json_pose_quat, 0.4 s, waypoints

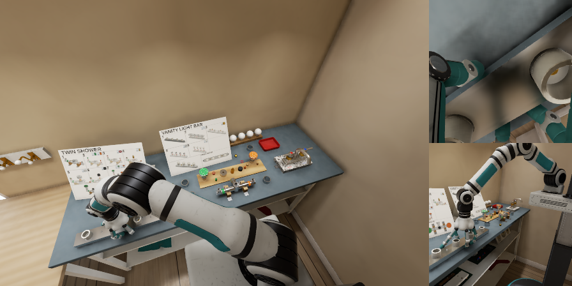R 411 501 24, 0 -4 -100, -100 1 0, 61, tips 0 -40 146, 110 -38 131, 20 32 146, -20 32 146, -111 -39 130. Base. Camera 19 167 910, 66 -21 -72, -30 -95 0
{"arm": {"position": [0.411, 0.501, 0.024], "rotation": [0.014, 0.705, -0.709, 0.014], "gripper": 0.061, "thumb": [0.000, -0.040, 0.146], "index": [0.110, -0.038, 0.131], "middle": [0.020, 0.032, 0.146], "ring": [-0.020, 0.032, 0.146], "little": [-0.111, -0.039, 0.130]}, "base": [0.000, 0.000, 0.000]}

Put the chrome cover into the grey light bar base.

{"arm": {"rotation": [0.015, 0.706, -0.708, 0.015], "gripper": 0.082, "thumb": [0.000, -0.048, 0.147], "index": [0.112, -0.037, 0.130], "middle": [0.028, 0.040, 0.147], "ring": [-0.029, 0.040, 0.147], "little": [-0.112, -0.037, 0.130]}}
